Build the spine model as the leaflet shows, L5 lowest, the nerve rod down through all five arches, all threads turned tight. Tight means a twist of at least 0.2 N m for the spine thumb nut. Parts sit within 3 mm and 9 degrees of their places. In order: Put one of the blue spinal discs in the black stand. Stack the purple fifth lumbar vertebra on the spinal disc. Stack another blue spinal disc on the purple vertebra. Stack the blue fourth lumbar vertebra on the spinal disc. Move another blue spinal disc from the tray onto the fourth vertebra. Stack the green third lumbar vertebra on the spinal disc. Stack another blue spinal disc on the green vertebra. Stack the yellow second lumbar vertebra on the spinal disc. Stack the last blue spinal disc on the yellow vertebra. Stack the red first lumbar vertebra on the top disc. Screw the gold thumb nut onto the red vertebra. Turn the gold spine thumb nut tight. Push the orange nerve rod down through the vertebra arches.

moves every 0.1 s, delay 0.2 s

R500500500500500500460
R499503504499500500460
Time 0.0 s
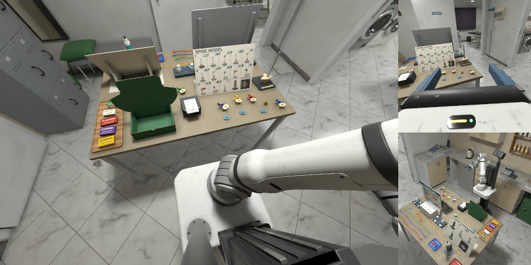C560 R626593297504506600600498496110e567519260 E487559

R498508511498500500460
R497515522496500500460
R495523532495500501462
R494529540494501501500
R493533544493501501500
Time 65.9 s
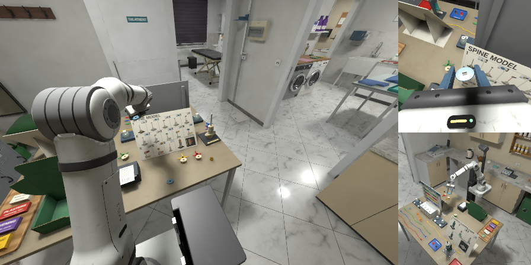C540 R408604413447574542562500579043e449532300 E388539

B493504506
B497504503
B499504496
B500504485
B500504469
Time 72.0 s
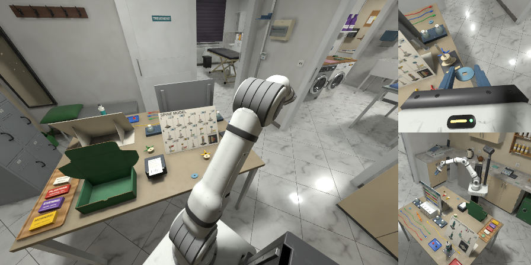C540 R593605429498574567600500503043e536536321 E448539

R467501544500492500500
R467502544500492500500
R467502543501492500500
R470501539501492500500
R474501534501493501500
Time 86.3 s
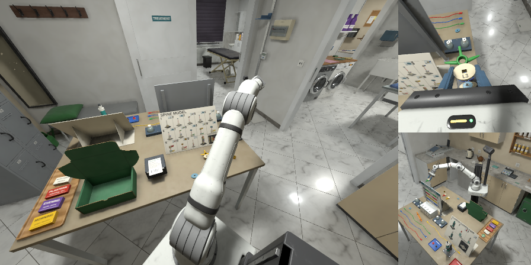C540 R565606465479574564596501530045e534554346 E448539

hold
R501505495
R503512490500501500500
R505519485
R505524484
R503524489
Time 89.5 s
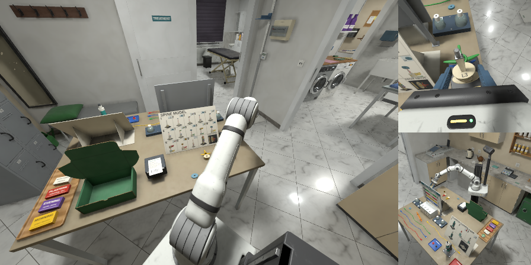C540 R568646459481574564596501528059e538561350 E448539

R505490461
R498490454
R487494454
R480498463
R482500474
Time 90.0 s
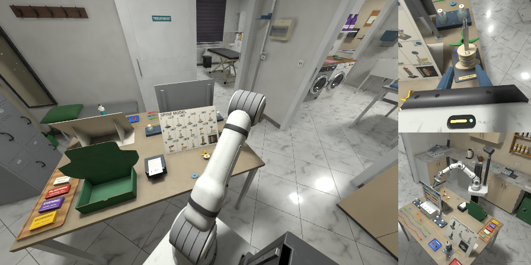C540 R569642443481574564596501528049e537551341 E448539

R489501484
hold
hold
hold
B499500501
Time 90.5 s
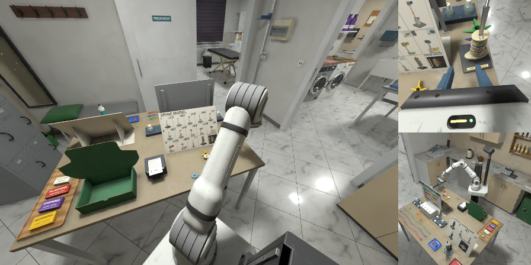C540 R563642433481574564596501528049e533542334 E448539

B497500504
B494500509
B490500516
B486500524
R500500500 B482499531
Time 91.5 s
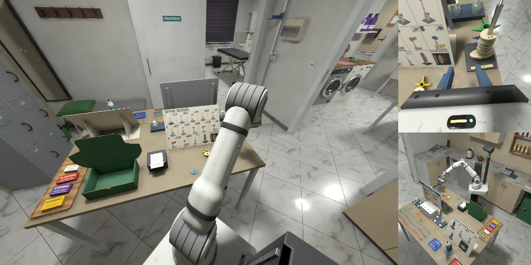C540 R562642433481574564596501528049e533543334 E448539

B462496569
B459496573
R500500500 B457495576
B454494580
B451492584
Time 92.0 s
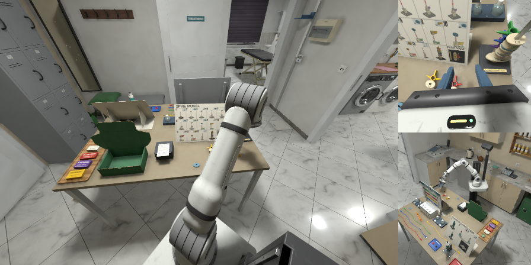C540 R562642433480574564596501529049e533542335 E448539

R500501500 B448491586
R501501500 B447492585
B446491586
B442488586
B441489585
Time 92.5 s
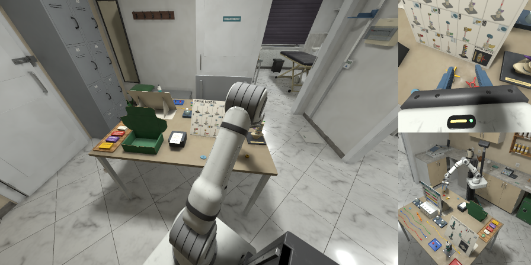C540 R562642433480574564596501529049e533543334 E448539

B441491582
B438487582
B437487583
B440492579
B439488580
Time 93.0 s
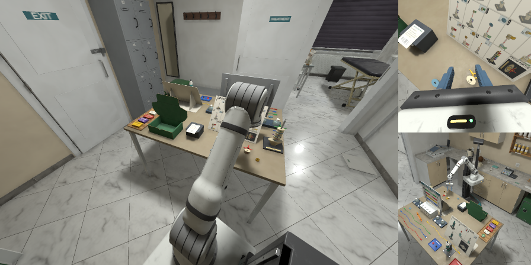C540 R562642433480574564596501528049e531542335 E448539

B437485581
B440490581
B440488584
B438484582
B440486584
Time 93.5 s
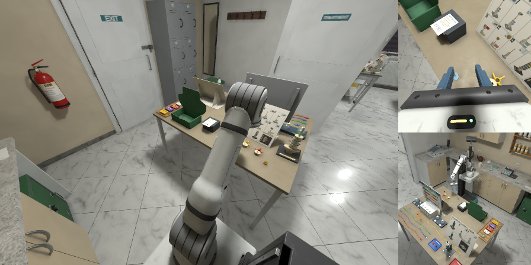C540 R562642434480574564596500529049e534543336 E448539

B442488583
B440483578
B440483579
B444487574
B443483571
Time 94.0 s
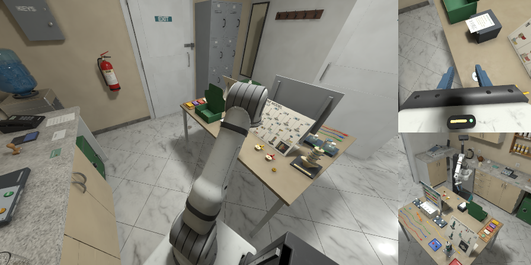C540 R561643433480574564596501528049e530542335 E448539

B444481570
B447484569
R493497500 B447482566
B447479562
B451484557
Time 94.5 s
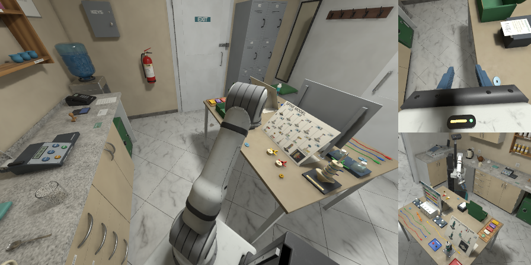C540 R563641434481574564596500529049e535543335 E448539

B454483554
R500499500 B456480549
B460482546
B464482542
B467480536
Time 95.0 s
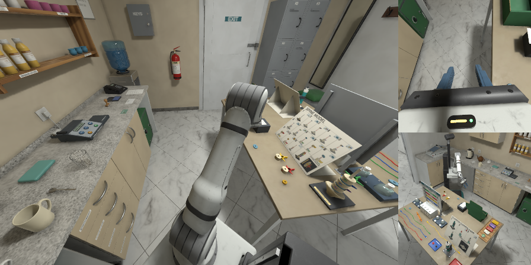C540 R562643433480574564596501529049e531543335 E448539

B472481532
R500500500 B476481528
B479479521
B483479516
B487480510
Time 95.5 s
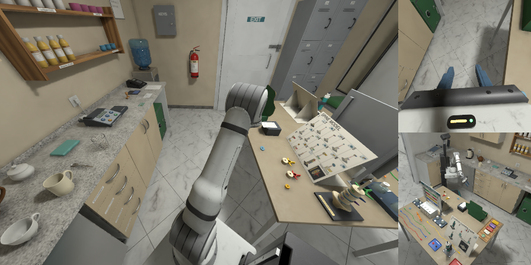C540 R563642433480574564596501529049e534543335 E448539

R498499500 B491479504
B495479497
hold
hold
R500500500
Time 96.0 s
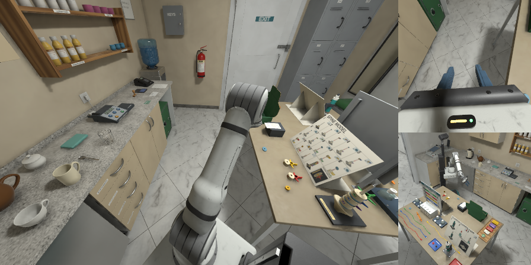C540 R562642433480574564596501529049e533543334 E448539

hold
hold
hold
hold
B499500500
B496500501
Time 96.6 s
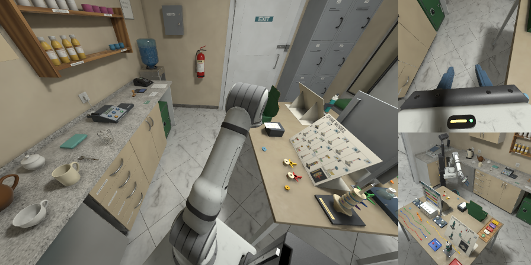C540 R563642433480574564596501529049e533543334 E448539

B492500502
B486500504
B480500505
B474500505
B468500504
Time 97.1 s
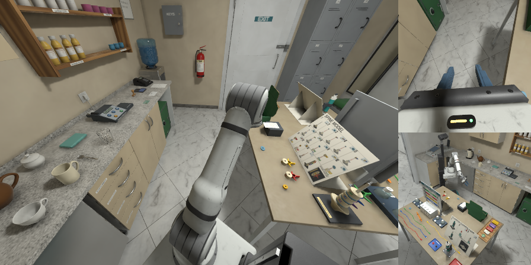C540 R563642433480574564596501529049e534543333 E448539

B462500504
B458501505
B454501506
B450501508
B447501510
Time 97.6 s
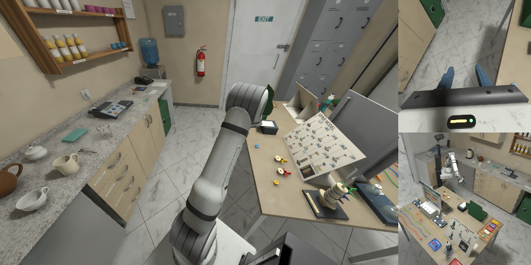C540 R563642433480574564596501529049e535543332 E448539

B444501512
B442500513
B440500514
B440500514
B440500513
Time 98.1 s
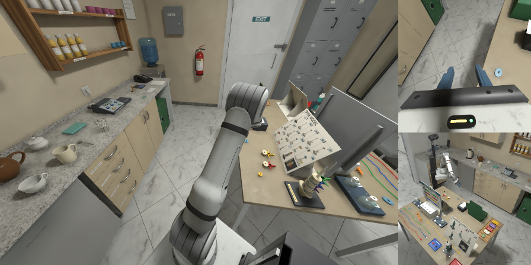C540 R563642433480574564596501529049e534543334 E448539

B441500513
B442499513
B444499512
B446499510
B450499508
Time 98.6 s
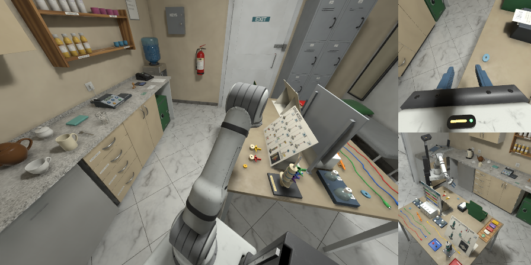C540 R563642433480574564596501529049e535543332 E448539

B454499507
B457499506
B462499504
B467499503
B472498502
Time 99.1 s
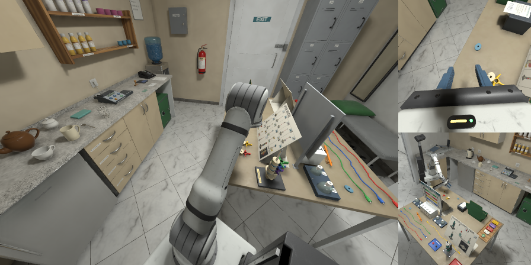C540 R563642433480574564596501529049e535543333 E448539

B477498501
B484498499
B490498498
hold
hold
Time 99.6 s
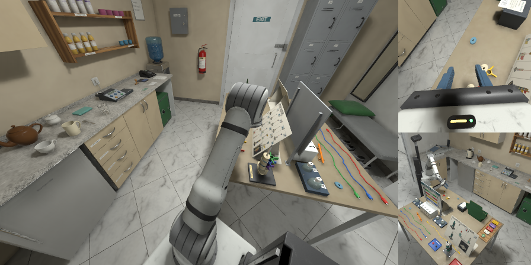C540 R563642433480574564596501529049e534543334 E448539

hold
hold
R500500501 B500500500
R499504507501501500500
R499509514502503500500
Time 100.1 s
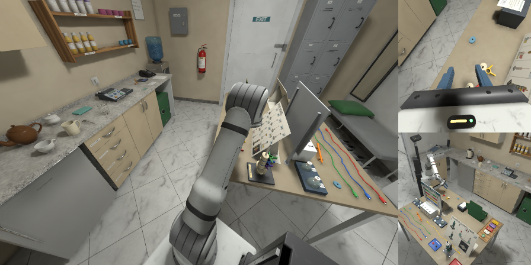C540 R563642433480574564596501529049e533543334 E448539

R498515524504504500500
R497520533505506501500
R497524540506507501500
R497527545506508501500
R497528546507509500500
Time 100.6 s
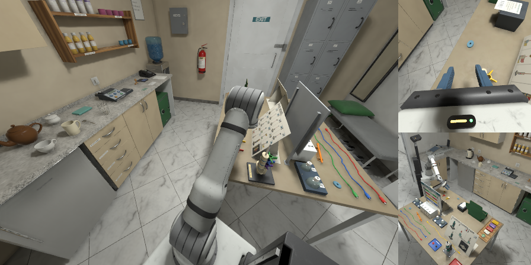C540 R562646440483572567597500525049e534548340 E448539

R496528546507509500500
R497527546507509500500
R497527546507508501500
R497525542507508501500
R498521535506507500500
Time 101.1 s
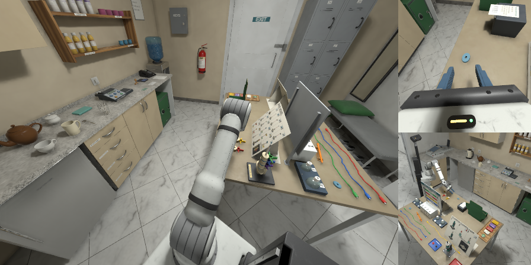C540 R560660463492564576599500511049e534565355 E448539

R498514526505505500500
R499509518504503500500
R500504509502502500500
hold
hold
